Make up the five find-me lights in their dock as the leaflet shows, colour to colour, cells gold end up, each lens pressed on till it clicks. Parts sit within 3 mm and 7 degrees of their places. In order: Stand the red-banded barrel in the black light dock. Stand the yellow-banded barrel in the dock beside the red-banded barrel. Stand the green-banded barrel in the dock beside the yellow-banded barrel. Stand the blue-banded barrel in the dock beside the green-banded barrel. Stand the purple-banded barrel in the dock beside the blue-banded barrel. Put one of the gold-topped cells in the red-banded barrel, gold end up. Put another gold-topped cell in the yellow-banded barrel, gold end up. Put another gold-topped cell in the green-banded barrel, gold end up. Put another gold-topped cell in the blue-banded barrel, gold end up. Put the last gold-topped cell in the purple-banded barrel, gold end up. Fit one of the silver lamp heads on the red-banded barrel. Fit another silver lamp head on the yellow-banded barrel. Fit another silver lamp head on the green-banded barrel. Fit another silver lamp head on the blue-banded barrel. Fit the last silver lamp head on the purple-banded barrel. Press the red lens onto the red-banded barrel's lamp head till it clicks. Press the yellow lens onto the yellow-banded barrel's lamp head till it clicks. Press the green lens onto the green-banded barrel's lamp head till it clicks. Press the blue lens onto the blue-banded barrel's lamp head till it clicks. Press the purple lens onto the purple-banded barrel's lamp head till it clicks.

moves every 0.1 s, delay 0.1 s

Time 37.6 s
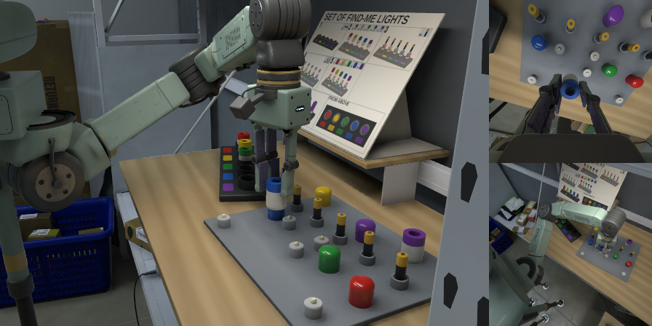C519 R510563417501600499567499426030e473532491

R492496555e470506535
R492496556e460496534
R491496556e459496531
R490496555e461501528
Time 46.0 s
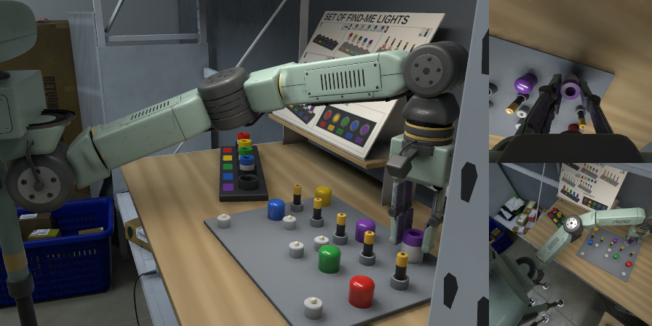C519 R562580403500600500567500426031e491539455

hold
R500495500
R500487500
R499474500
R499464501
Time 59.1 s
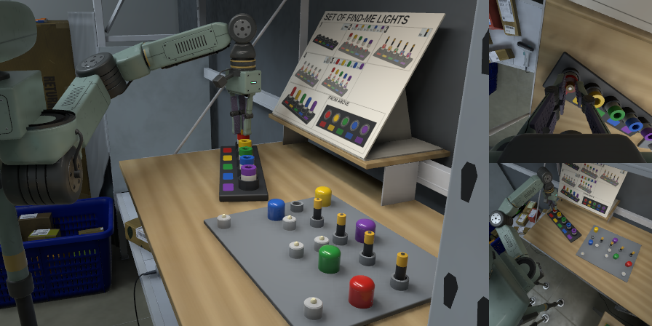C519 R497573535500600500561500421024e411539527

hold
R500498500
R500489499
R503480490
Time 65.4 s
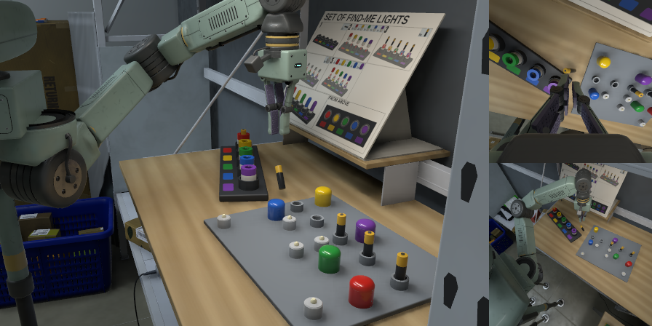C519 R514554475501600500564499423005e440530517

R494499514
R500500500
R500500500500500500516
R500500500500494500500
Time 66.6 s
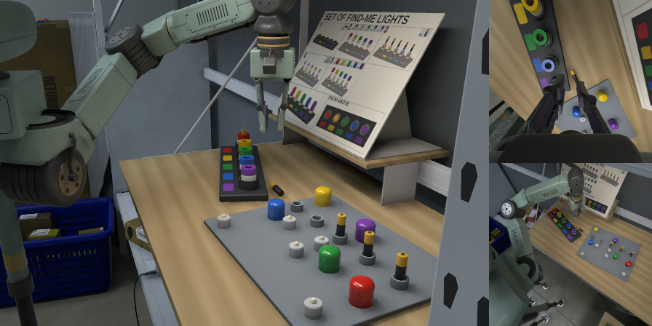C519 R512555479500600504600500494021e435523514

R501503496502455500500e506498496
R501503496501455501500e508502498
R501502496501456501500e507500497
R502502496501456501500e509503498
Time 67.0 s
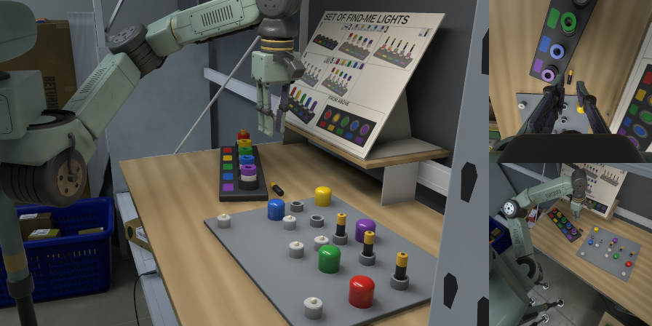C519 R513557478497600505585500553021e437523513

R502503496502456501500e506498496
R501504495501456502500e507501498
R501503495501456502500e505500498
R501503496500455502500e506506501
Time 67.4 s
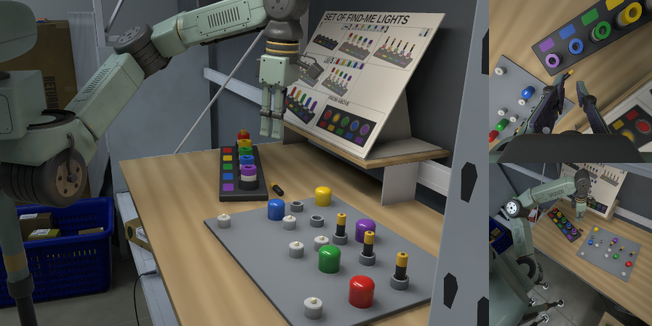C519 R513558476492600503531500595021e441523512

R502502496500455502500e503503500
R502503495500456502500e501502501
R502503495500456502500e500503502
R501503495499456501500e498505504
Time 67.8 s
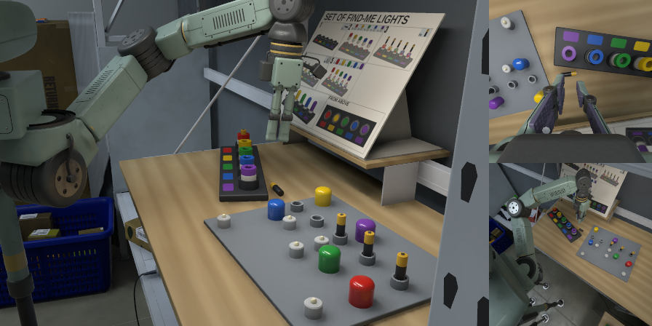C519 R514559474489599496468500595021e442524512

R501503496499456501500e497506505
R501503496499456501500e496505505
R502503496499455501500e495506506
R502503497498455501500e493506507
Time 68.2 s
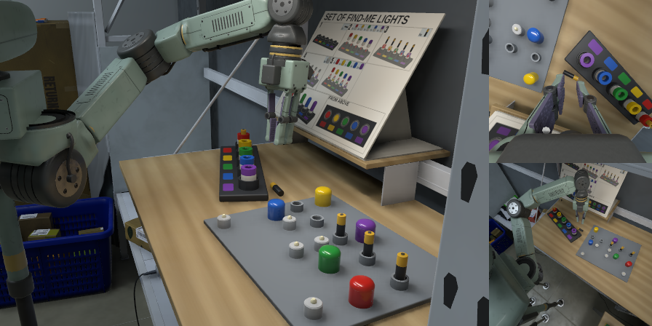C519 R514560472492599490424500565021e441526514

R502503497498455501500e493506507
R501504497498456501500e493510509
R501504497498457500500e490507508
R502508497498464500500e491506507
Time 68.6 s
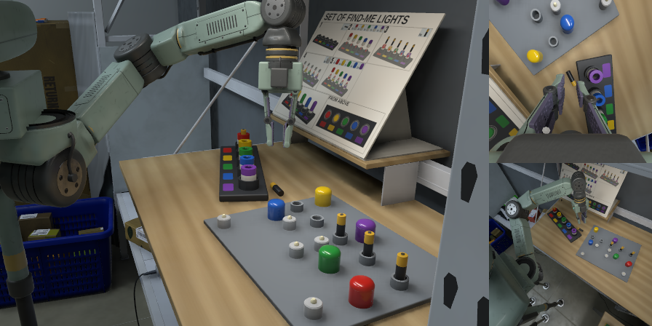C519 R515562471500599484400500500021e437529518

R502513496499477500500e497512507
R502517496499489500500e502516507
R501515498500496500500e502512505
R500509500
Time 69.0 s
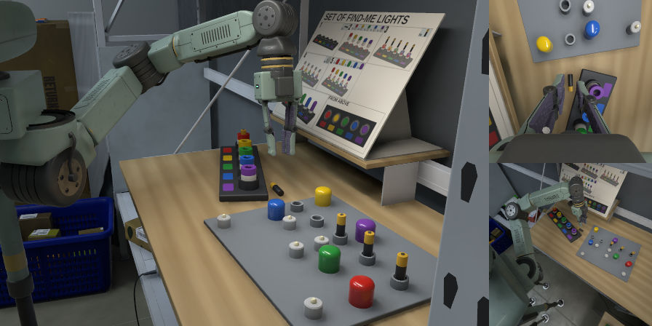C519 R516566469505598483404500472021e436533520

R500506500500500500500
hold
hold
hold
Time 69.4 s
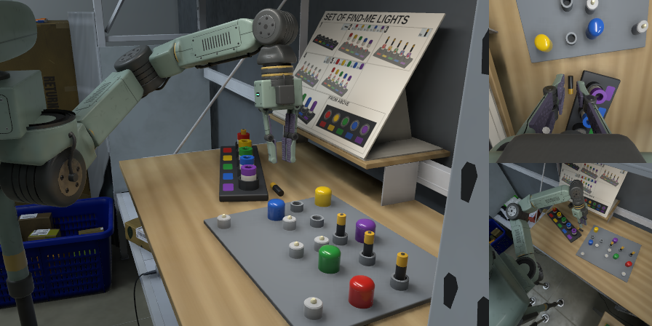C519 R516569469505598483404500470021e437535520

R501507500
R502514500500499500500
R501520500
R500521500
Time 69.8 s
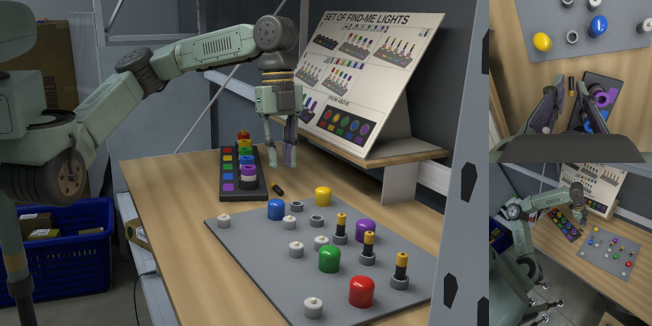C519 R517574469505598483405500470021e436537521

R500522500
R500521500
R500517500
R500511500
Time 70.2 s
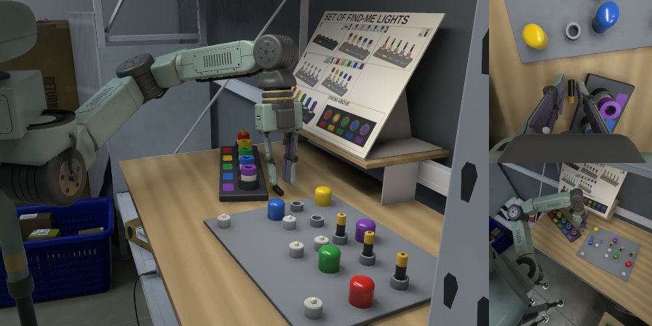C519 R516582469505598483405500470021e436540523

R500508500
R500508500
R500508500
R500507500
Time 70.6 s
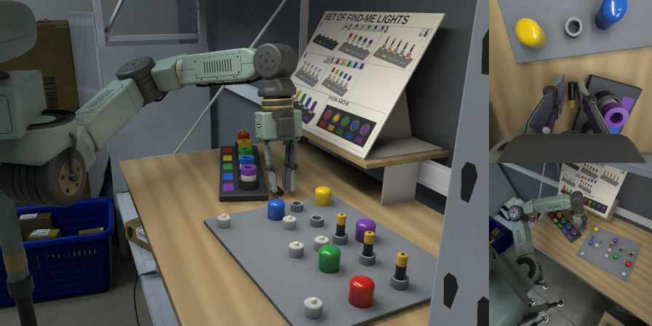C519 R516585469505598483405500470021e436541523

R500504500
hold
R500501500500500500486
hold
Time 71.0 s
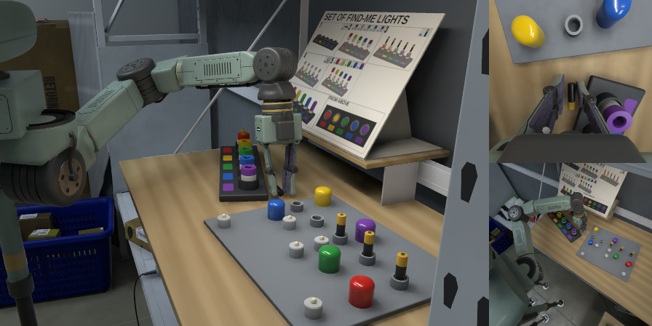C519 R516587469505598483405500470021e436542524

hold
hold
hold
hold
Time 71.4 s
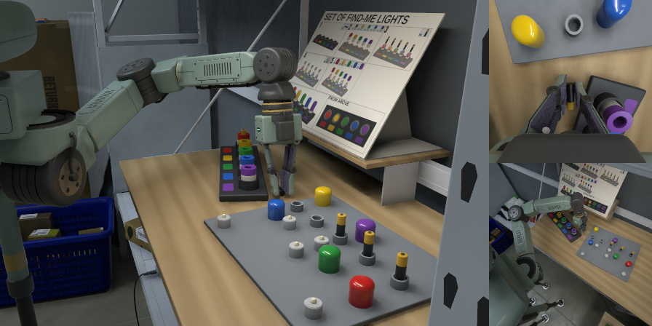C519 R517587469505598483405500470013e436542524

R500500500
R502498501
R506497502
R509497503
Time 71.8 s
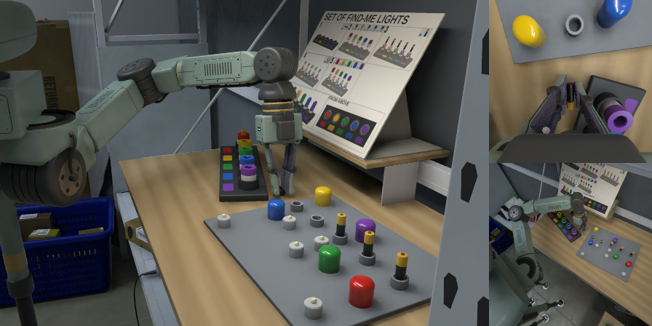C519 R517586470505598483405500470013e437542523

R509500502
R507502502
R505503502
hold
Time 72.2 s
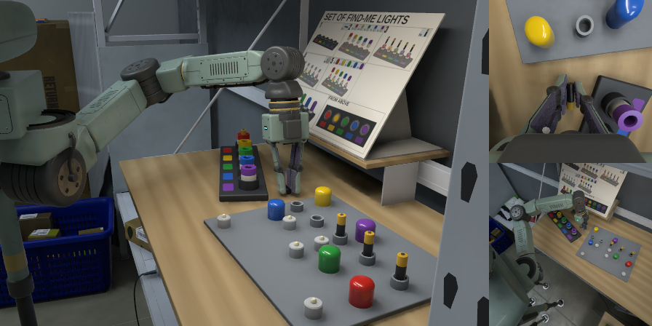C519 R520587471505598483405500470013e439542523

R501500500500500500514
R500500500500500500511
hold
hold
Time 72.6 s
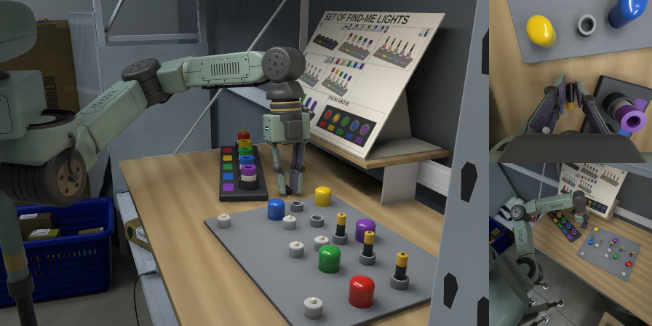C519 R521587471505598483405500470024e439542523

hold
R499500505
R497500510
R496500514
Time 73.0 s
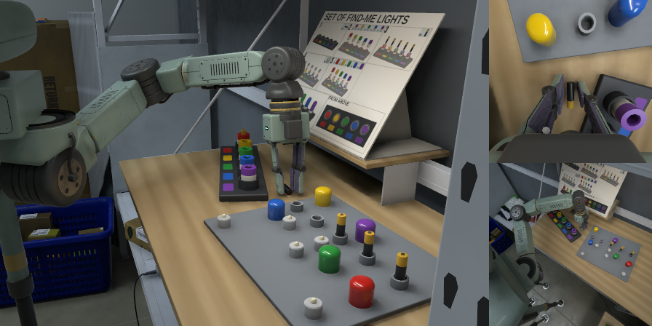C519 R520587473505598483405500470024e438542523

R495500515
R496501513
R497501511
R498501507
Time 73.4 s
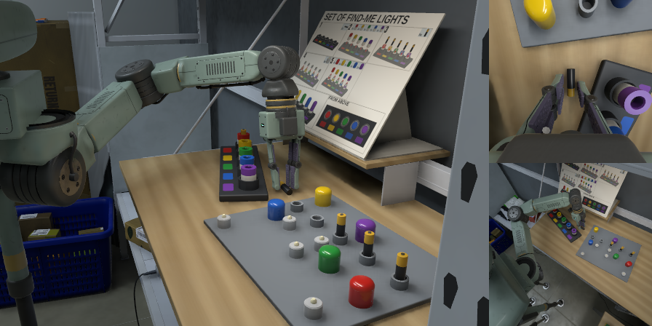C519 R519587477505598483405500470024e435543524

R498501504
hold
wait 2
R500500500
R500500501500500500483
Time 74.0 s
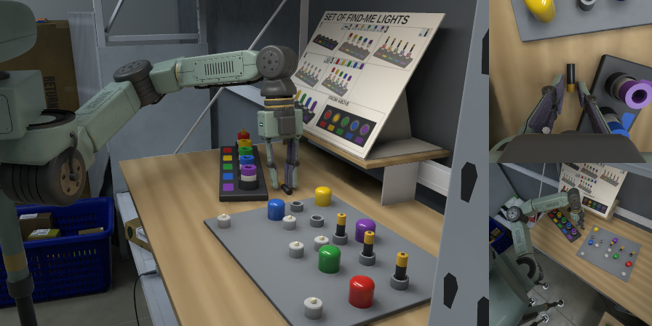C519 R518587479505598483405500470024e433543525

Re500503501
R500500500
hold
hold
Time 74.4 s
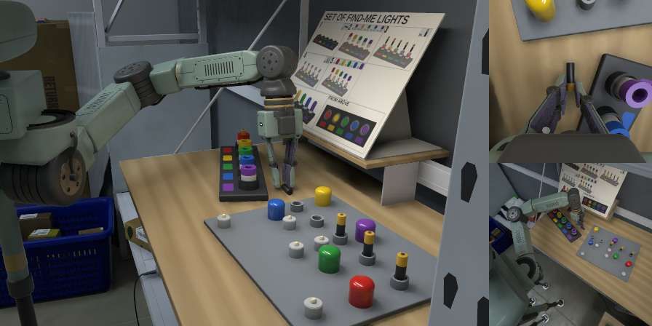C519 R518587479505598483405500470013e434544525

hold
R500498500
R500490500
R500481500
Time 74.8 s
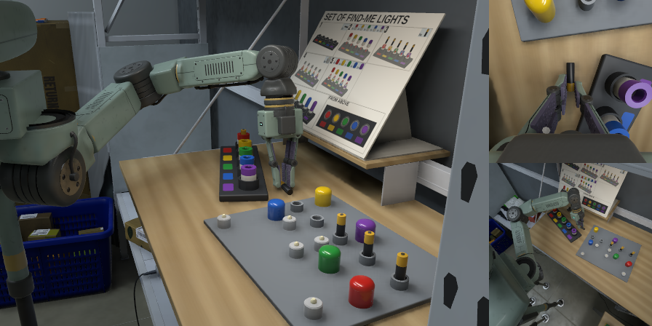C519 R518585479505598483405500470013e434543525

R500472500
R500466500
R500463499
R500463497501501500500
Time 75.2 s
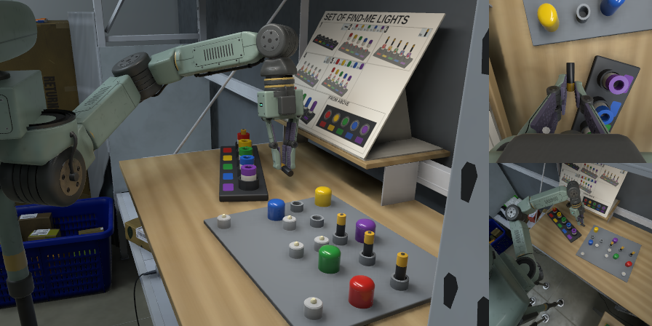C519 R518574479505598483405500470013e434539523

R500472492504504501500
R500481485507508502500
R501491479510511503500e520486484
R501497475512513503500e522487483
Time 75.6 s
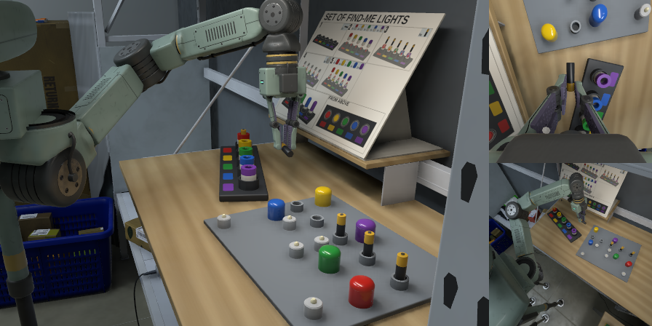C519 R518563474502600492402500479013e439530517

R500500474513514502500
R500500473513514501500
R501500474512514500500
R501500474512514500500e522495483
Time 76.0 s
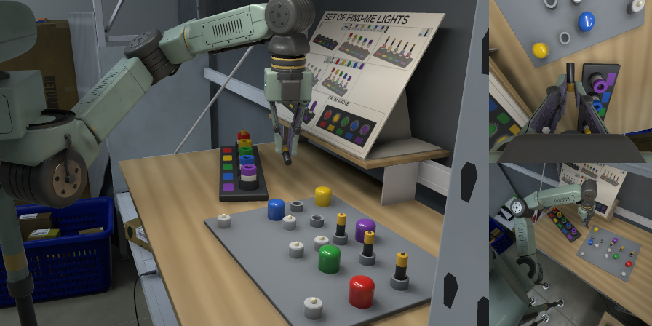C519 R518563463500600509400500499013e447524509

R500500474513514500500e525502484
R501500473513514499500e523499482
R501499473512514498500e518492480
R501499473512514497500
